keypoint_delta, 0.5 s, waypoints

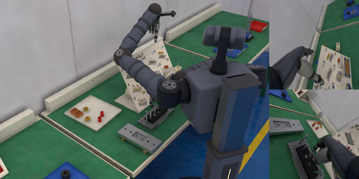R 113 1028 1331, -10 99 1, -99 -11 6, 3, tips 14 34 125, 15 60 126, 7 44 67, -10 41 59, -21 41 54. L 121 763 1670, 0 100 0, -1 0 -100, 96, tips 15 12 123, 21 -106 124, 4 -106 125, -13 -107 122, -28 -104 102. Base. Camera 1115, 0 57 82, 100 0 0

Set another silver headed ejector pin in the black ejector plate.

R500500500507501500493499500t500495499i499505499m500500506r499500506l500498505 L500500500 B500500500
